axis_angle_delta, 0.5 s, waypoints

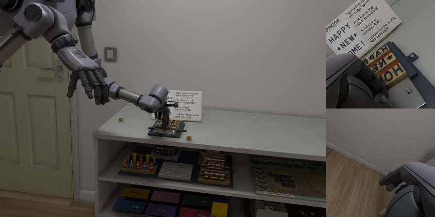R 430 -247 345, 0 0 -100, 100 0 0, 96, tips 15 -12 123, 26 105 124, 5 106 125, -16 106 122, -40 102 103. L 353 457 43, 0 5 -100, 28 -96 -5, 4, tips 15 -37 124, 21 -58 126, 5 -55 125, -12 -43 55, -28 -40 51. Base. Camera 995 -967 558, -40 88 -26, 90 43 4

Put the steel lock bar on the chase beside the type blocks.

right position: 0.0 0.0 0.0
left position: -0.1 0.2 0.0; gripper: 0.6; thumb: 0.0 0.1 0.0; index: 0.0 -0.1 0.0; middle: 0.0 -0.1 0.0; ring: 0.0 0.0 0.0; little: 0.0 0.1 0.1
base: 0.0 0.0 0.0
